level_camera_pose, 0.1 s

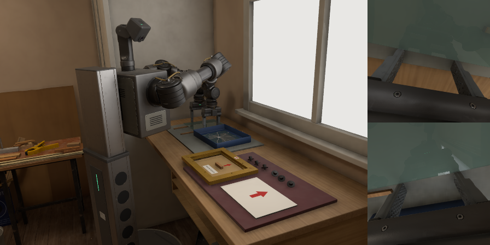R 136 532 1702, -5 100 -2, 93 5 37, 80. L 68 530 1868, -6 100 -1, -93 -6 -38, 80. Base. Camera 556, -2 28 96, 100 5 0
R534633675495600498593505537080 L517633717494600499407494462080 B500500500

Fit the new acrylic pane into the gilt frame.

R533632677495600499593505537080 L517632716494600499407494463080
